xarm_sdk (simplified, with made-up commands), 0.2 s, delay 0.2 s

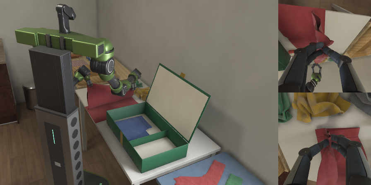R 771 -137 127, 25 9 -97, -61 -76 -22, 0, tips 0 4 141, 12 21 145, -12 21 145. L 447 120 245, 43 -4 -90, 58 78 24, 0, tips 0 3 145, 12 -11 147, -12 -11 146. Base. Camera -1142 -938 1185, 82 31 -47, 38 -92 5
right.set_servo_cartesian([771.0, -137.0, 127.4, -167.0, -7.7, -40.4])
right.set_gripper_position(0)
right.move_thumb(0.0, 3.6, 141.1)
right.move_index(11.5, 20.5, 145.4)
right.move_middle(-11.5, 20.8, 145.2)
left.set_servo_cartesian([447.1, 120.3, 244.7, 164.9, 20.8, 138.1])
left.set_gripper_position(0)
left.move_thumb(0.0, 2.8, 145.1)
left.move_index(11.5, -10.6, 146.7)
left.move_middle(-11.5, -10.8, 146.5)
base.move(0.0, 0.0, 0.0)

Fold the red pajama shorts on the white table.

right.set_servo_cartesian([773.5, -134.8, 128.4, -167.1, -7.7, -40.4])
right.move_thumb(0.0, 23.3, 127.4)
right.move_index(11.5, 0.4, 137.3)
right.move_middle(-11.5, 0.2, 137.3)
left.set_servo_cartesian([461.3, 137.9, 242.9, 164.7, 21.0, 138.0])
left.move_thumb(0.0, -25.8, 124.8)
left.move_index(11.5, 14.4, 134.5)
left.move_middle(-11.5, 13.0, 134.5)
base.move(-0.1, 0.0, 0.0)
